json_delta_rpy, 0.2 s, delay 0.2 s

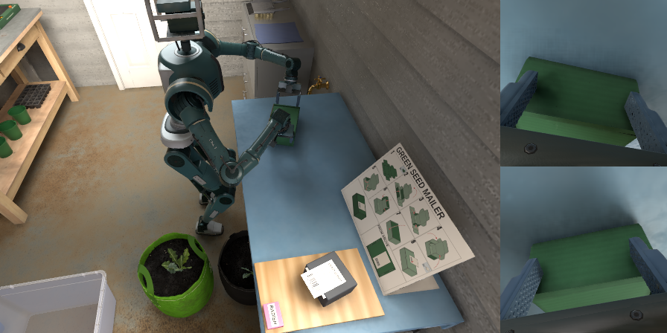R 420 -156 55, 9 40 -91, -98 21 0, 90. L 476 86 52, -9 -40 -91, 97 -23 0, 91. Base. Camera 273 -1117 975, 1 65 -76, 100 -1 0

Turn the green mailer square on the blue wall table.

{"right": {"position": {"x": 24.8, "y": -8.7, "z": 0.0}, "rotation": {"roll": -0.1, "pitch": 0.1, "yaw": 8.2}}, "left": {"position": {"x": -11.1, "y": -7.9, "z": -0.1}, "rotation": {"roll": -0.3, "pitch": -0.1, "yaw": 8.5}}}
